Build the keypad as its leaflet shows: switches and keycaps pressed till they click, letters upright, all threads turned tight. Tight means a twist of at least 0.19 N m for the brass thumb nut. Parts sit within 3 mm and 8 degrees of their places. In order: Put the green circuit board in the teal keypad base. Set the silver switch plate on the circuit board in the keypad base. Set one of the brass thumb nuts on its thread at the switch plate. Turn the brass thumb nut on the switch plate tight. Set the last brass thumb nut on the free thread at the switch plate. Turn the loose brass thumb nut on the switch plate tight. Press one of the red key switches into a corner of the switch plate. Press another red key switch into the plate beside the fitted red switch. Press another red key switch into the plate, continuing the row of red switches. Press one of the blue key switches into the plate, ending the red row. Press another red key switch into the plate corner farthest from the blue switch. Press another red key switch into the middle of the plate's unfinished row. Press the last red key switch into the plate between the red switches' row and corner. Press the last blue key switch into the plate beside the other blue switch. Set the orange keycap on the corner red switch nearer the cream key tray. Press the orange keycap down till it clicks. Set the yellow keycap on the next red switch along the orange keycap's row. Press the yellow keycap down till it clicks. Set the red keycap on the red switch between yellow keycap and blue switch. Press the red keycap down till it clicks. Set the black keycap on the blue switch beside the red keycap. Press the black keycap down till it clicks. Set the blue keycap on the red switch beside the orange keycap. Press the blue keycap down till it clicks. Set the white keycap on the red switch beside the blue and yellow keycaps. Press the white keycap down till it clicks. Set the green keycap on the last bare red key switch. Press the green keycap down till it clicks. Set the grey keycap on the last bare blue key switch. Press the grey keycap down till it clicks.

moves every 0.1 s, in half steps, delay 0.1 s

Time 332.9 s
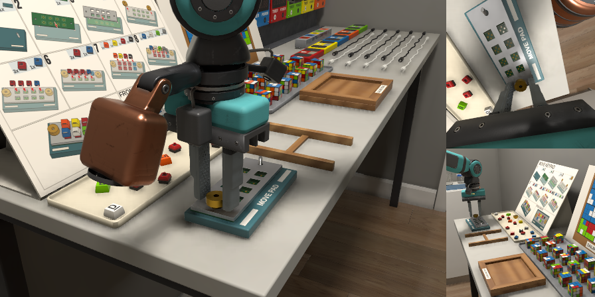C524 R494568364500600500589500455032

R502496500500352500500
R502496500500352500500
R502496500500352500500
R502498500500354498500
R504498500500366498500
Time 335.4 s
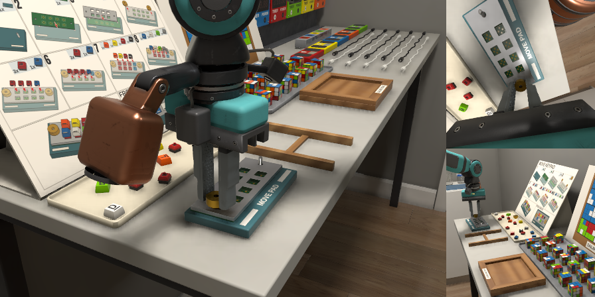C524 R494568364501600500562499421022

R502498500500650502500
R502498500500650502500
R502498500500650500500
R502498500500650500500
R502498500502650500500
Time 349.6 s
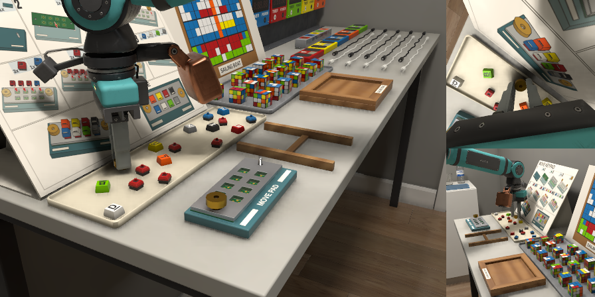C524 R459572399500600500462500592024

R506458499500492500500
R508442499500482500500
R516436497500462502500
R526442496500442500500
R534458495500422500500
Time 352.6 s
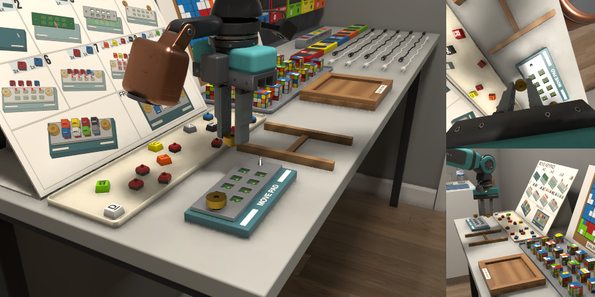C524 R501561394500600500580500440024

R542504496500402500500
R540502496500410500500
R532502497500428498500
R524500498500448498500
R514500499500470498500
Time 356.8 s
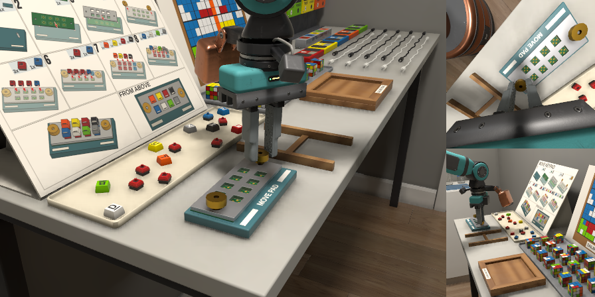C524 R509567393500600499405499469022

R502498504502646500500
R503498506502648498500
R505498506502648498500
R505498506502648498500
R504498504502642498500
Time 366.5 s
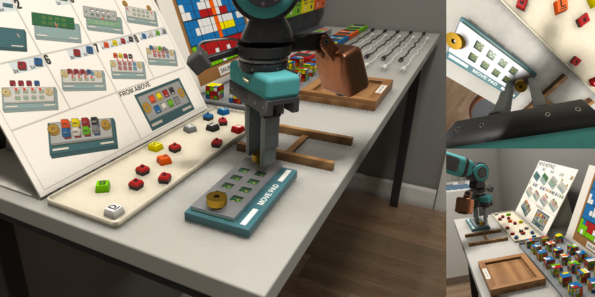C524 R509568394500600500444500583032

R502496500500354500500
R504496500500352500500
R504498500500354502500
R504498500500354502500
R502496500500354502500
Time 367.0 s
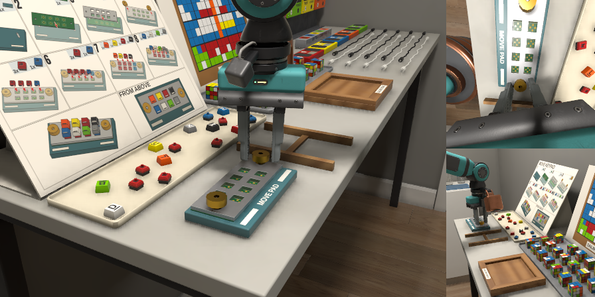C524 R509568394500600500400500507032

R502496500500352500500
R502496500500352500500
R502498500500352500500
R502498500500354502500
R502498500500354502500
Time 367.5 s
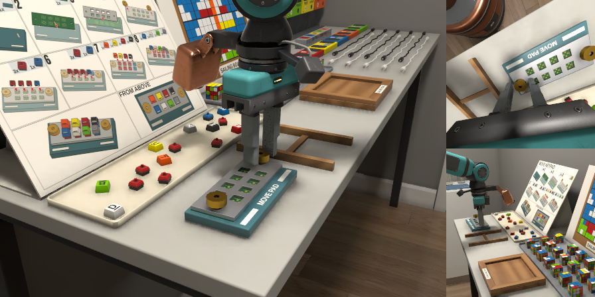C524 R509568394500600500441500419032

R502496500498354500500
R502496500500352500500
R502496500500352500500
R504496500500352500500
R504496500498354500500
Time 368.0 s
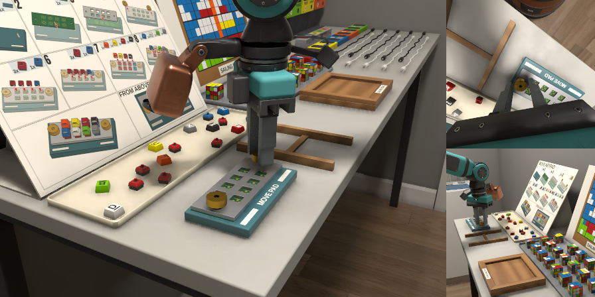C524 R509568394500600500547500412032

R502498500498354500500
R502498500500354500500
R502498500500352500500
R502496500500352500500
R502496500500352498500
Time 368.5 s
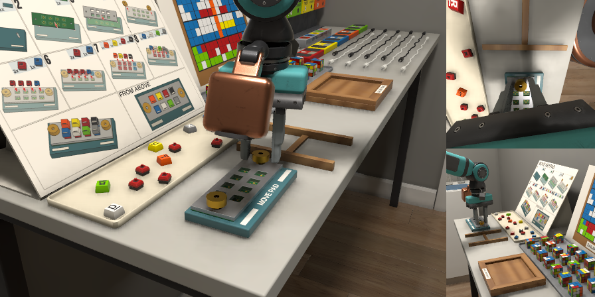C524 R509568394500600500600500493032

R502496500500354500500
R502498500500362500500
R502498500500390500500
R502498500502422500500
R502498500502456500500
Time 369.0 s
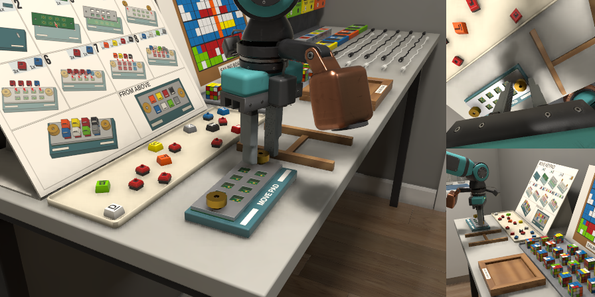C524 R509568394500600500566500575032

R502496498500480500485
hold
hold
hold
R502498500500514500500
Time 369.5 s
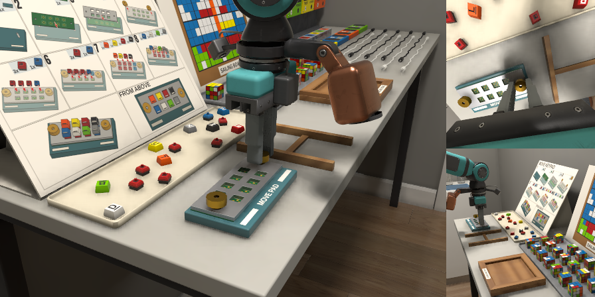C524 R509568394500600500555500583022

R502498500500554500494
R502498500500598500500
R502498500500630500500
R502498500500644500500
R502498500500648500500
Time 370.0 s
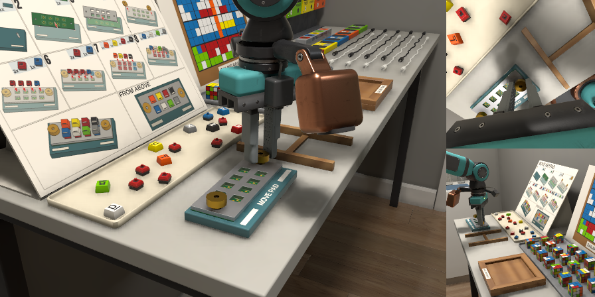C524 R509568394500600500593500536022

R502498500500648500500
R502498500500648500500
R502498500500650500500
R502498498500650502500
R502498498500650502500
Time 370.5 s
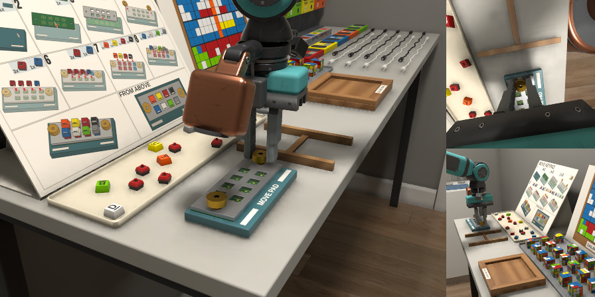C524 R509568394500600500579499438022

R502498498500650502500
R502498500500650502500
R502498500500650500500
R502498500500650500500
R502498500500648500500
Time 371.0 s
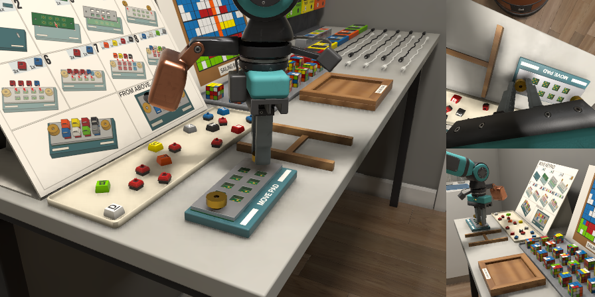C524 R509568394500600499487499401022

R502498500502648500500
R502498500502650500500
R502498500502650500500
R502498500500650500500
R502498500500650500500
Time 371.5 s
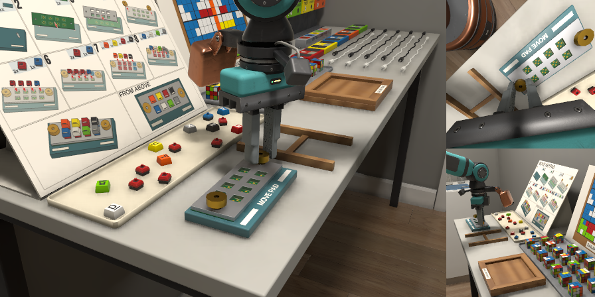C524 R509568394500600500408499460022

R502498500500650500500
R502498500500650500500
R502498500500650500500
R502498500500650500500
R502498500500650500500
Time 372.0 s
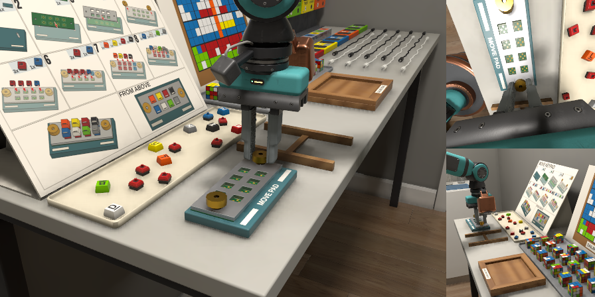C524 R509568394500600500419499558022

R502498500500640500500
R502498500500610500500
R502498500500576500500
R502498500500542500500
hold
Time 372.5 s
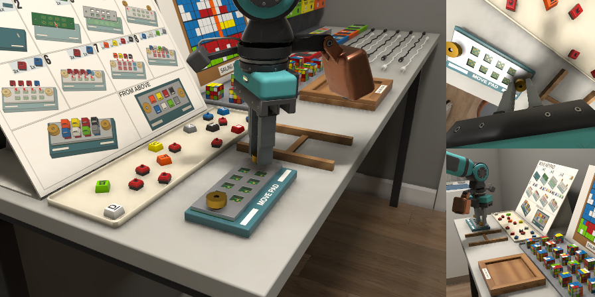C524 R509568394500600501477499597022

hold
hold
hold
R502498500500500500510
hold
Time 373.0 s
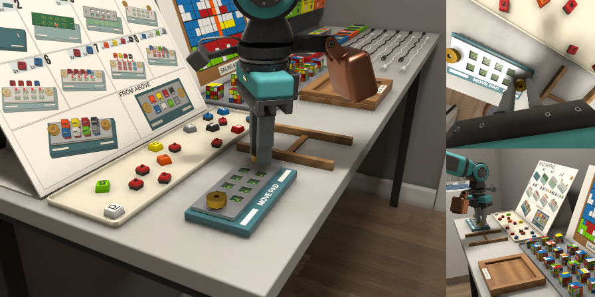C524 R509568394500600501480499598024

hold
R504496500500468500500
R504496500500424500500
R502496500500384500500
R502496500500364500500
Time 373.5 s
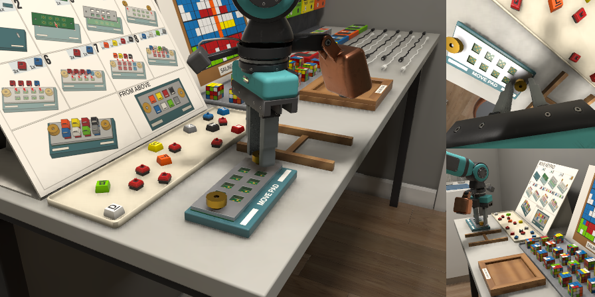C524 R509568394500600500451500587032

R502498500500356500500
R502498500500354500500
R502498498500354500500
R502496498500354502500
R504496498500354502500
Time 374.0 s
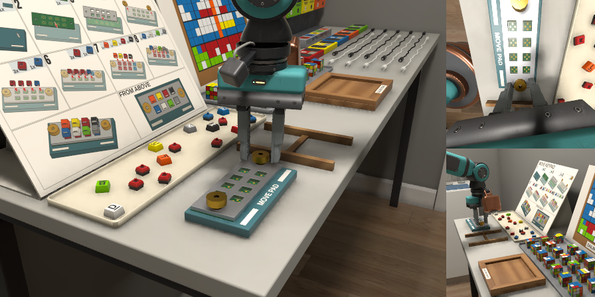C524 R509568394500600500400500506032

R504496500500352502500
R504496500500352500500
R502498500500352500500
R502498500500354500500
R502498500500354502500
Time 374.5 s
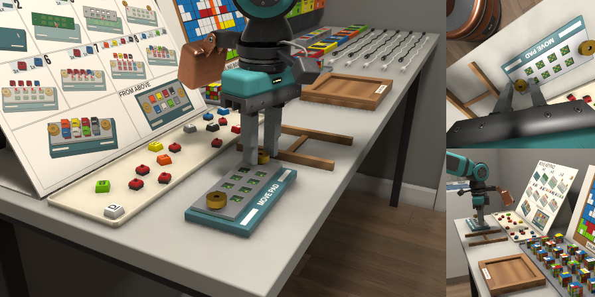C524 R509568394500600500443500418032

R502496500500354502500
R502496500500354502500
R502496500500352500500
R502496500500352500500
R502496502500352500500
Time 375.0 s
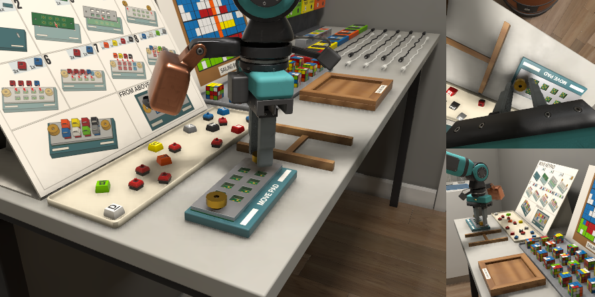C524 R509568394500600500540501408032

R502498502498354500500
R502498500498354498500
R502498500500354498500
R502496500500352500500
R504496500500352500500
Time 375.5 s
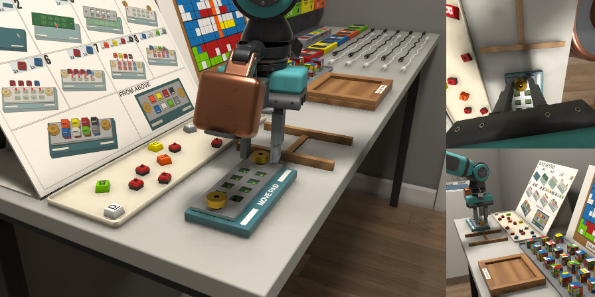C524 R509568394500600500599500485032

R504496500500352500500
R502498500500354500500
R502498500500364500500
R502498500500392500500
R502496500500426500500
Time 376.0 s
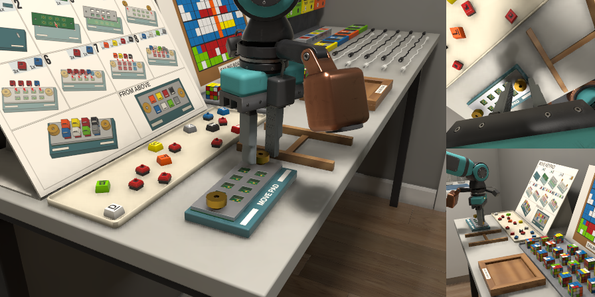C524 R509568394500600500569500572032

R502496498502460500500
R502496500502482500485
hold
R502498500
hold
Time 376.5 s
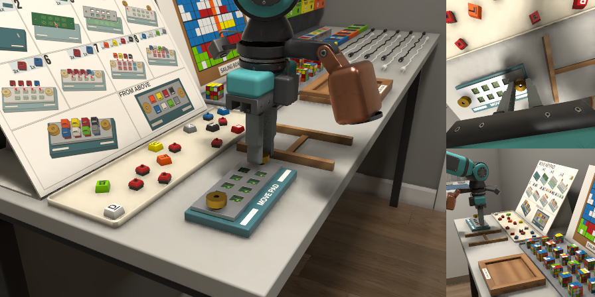C524 R509568394500600500555500584022

R502498500500518500500
R502498500500560500494
R502498500500602500500
R502498500500632500500
R502498500500644500500
R502498500500648500500
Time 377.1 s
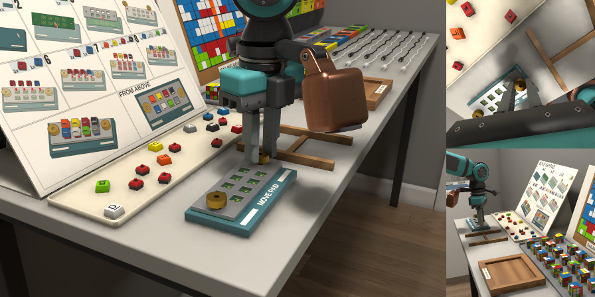C524 R509568394500600500590500543022

R502498500500648500500
R502498500500648502500
R502498500500650502500
R502498500500650502500
R502498500500650502500
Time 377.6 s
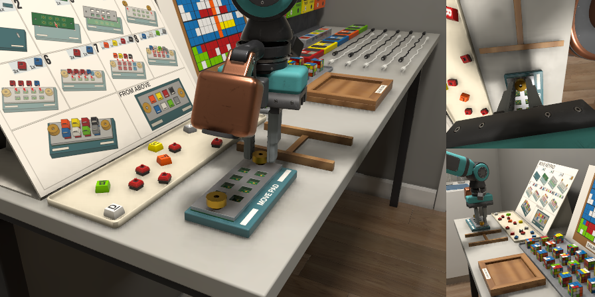C524 R509568394501600500584499445022

R502498500500650502500
R502498500500650502500
R502498500500650502500
R502498500500648500500
R502498500502648500500
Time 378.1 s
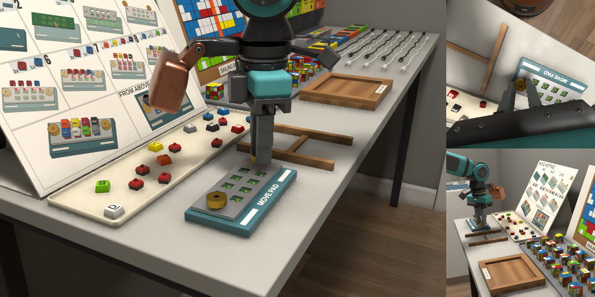C524 R509568394500600499495499400022

R502498500502650500500
R502498500502650500500
R502498500502650500500
R502498500500650500500
R502498500500650500500
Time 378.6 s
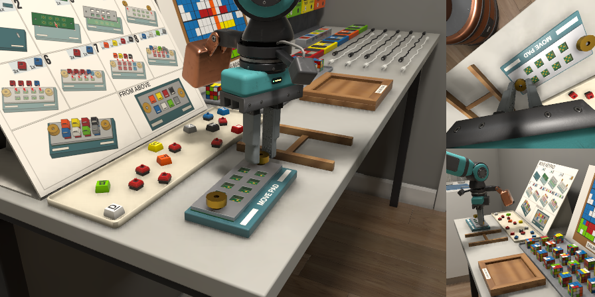C524 R509568394500600500412499453022

R502498500500650500500
R502498500500650500500
R502498500500650500500
R502498500500650500500
R502498500500648500500
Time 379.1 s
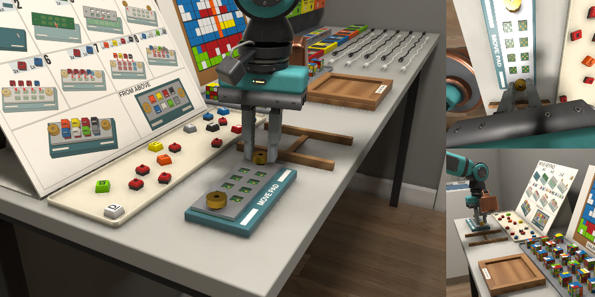C524 R509568394500600500414499552022

R502498500500636500500
R502498500500608500500
R502498500500574500500
R502498500500540500500
hold
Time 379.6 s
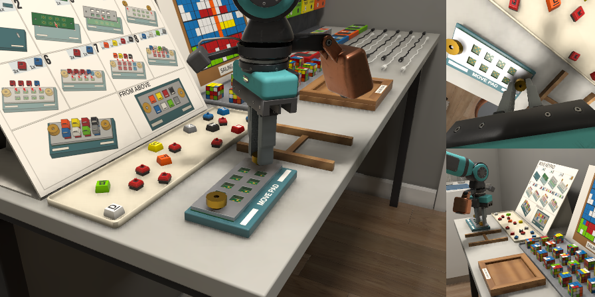C524 R509568394500600501475499597022

hold
hold
hold
R502498500500500500510
hold
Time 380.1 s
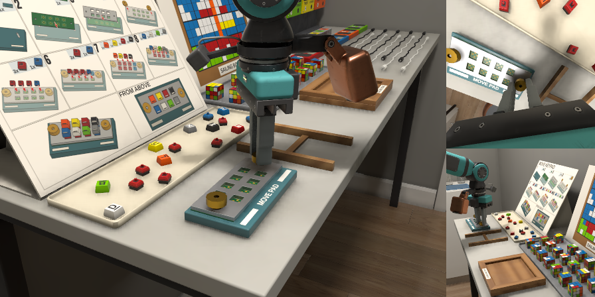C524 R509568394500600501480499598024

R502498500500498500500
R502496500500464500500
R502496500500420500500
R502496500500382500500
R504498500500364500500
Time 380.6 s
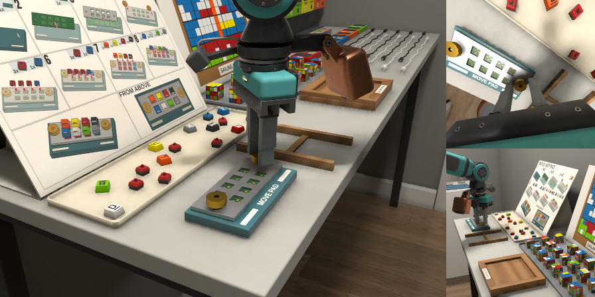C524 R509568394500600500457500590032

R504498500500356500500
R504498498500354500500
R502496498500352500500
R502496498500352502500
R502496500500352502500
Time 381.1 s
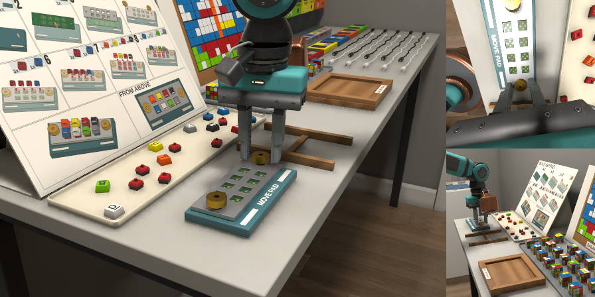C524 R509568394500600500401500513032

R502498500500354502500
R502498500500354500500
R502498500500354500500
R502496500500354500500
R504496500500352502500
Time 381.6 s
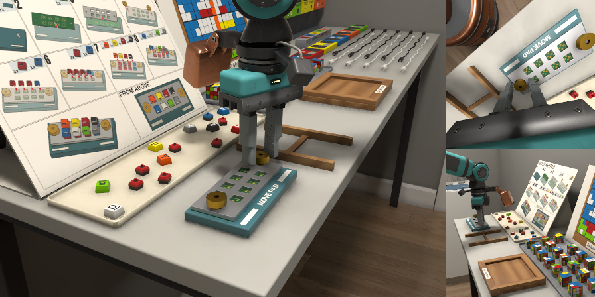C524 R509568394500600500436500423032

R504496500500352502500
R504496500500352500500
R502496500500354500500
R502498500498354500500
R502498502498354500500
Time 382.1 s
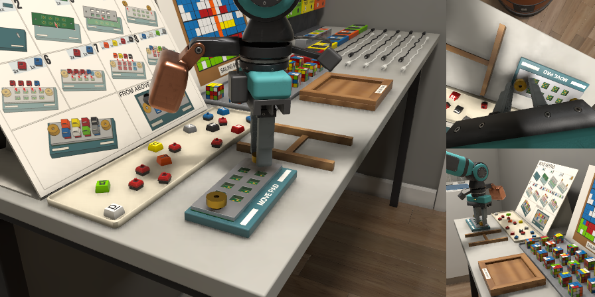C524 R509568394500600501532501405032

R502498502498354500500
R502496500500352500500
R502496500500352500500
R502496500500352500500
R502496500500354500500
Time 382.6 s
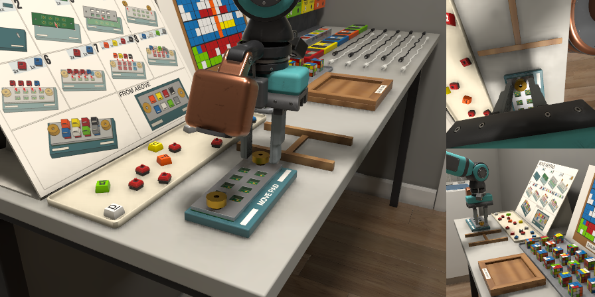C524 R509568394500600500597500477032

R502498500500354500500
R502498500500354500500
R502498500500366500500
R502498500502394500500
R502496498502430500500
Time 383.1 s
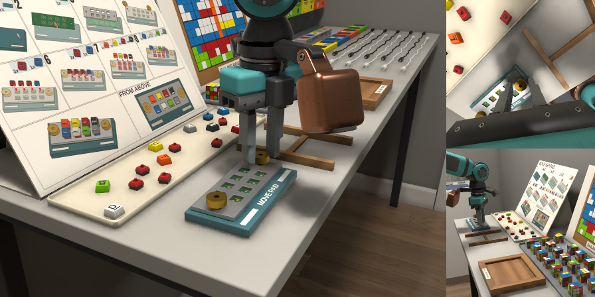C524 R509568394500600500573501568032

R502496498502462500500
R502496500500484498485
hold
hold
R502498500500500500500
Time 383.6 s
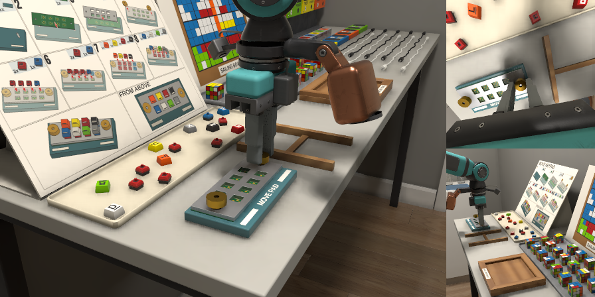C524 R509568394500600500555500583023

R502498500500520500500
R502498500500564500494
R502498500500606500500
R502498500500634500500
R502498500500644500500
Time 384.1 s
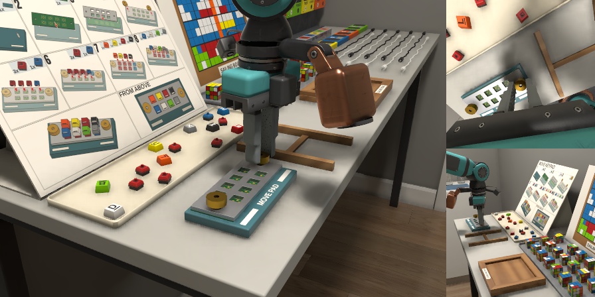C524 R509568394501600500581500559022

R502498500500648500500
R502498500500648502500
R502498500502650502500
R502498500502650500500
R502498500500650500500
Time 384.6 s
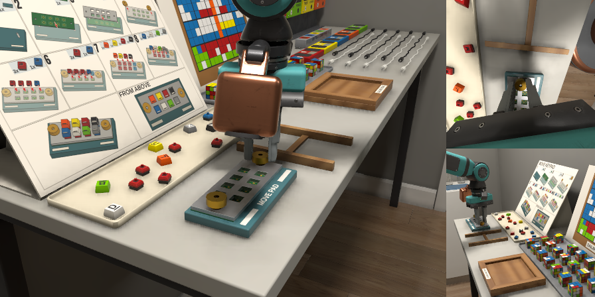C524 R509568394500600499596499472022

R502498500500650502500
R502498500500650502500
R502498500502650502500
R502498500502650502500
R502498500502650500500
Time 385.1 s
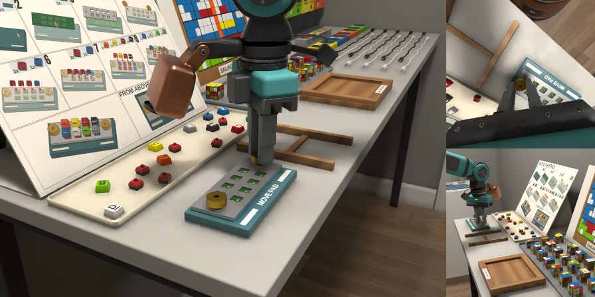C524 R509568394500600499514499401022

R502498500502648500500
R502498500502648500500
R502498500502650500500
R502498500502650500500
R502498500502650500500
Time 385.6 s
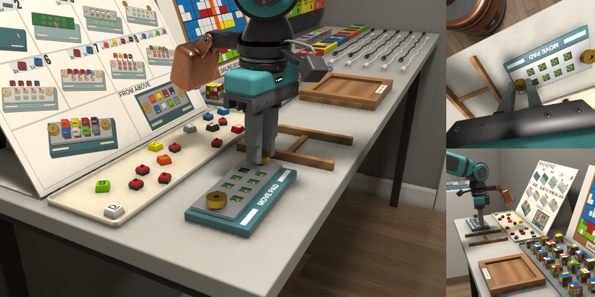C524 R509568394500600500422499437022

R502498500500650500500
R502498500500650500500
R502498500500650500500
R502498500500650500500
R502498500500652500500
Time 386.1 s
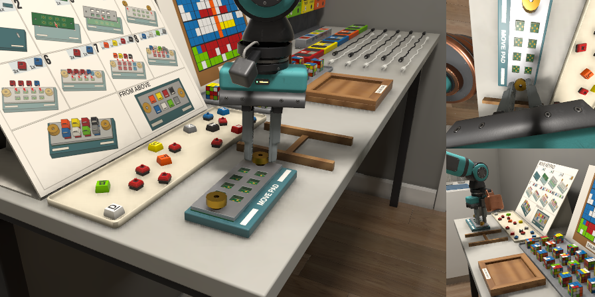C524 R509568394499600500406499534024

R502498500500652500500
R502498500500636500500
R502498500498606500500
R502498500498570500504
R504498500498540500500
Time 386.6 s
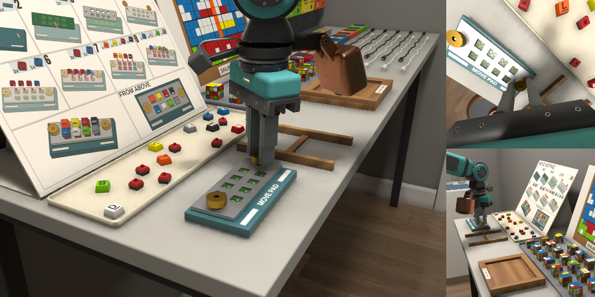C524 R509568394500600501468499595024

hold
hold
R502498500
hold
hold
hold
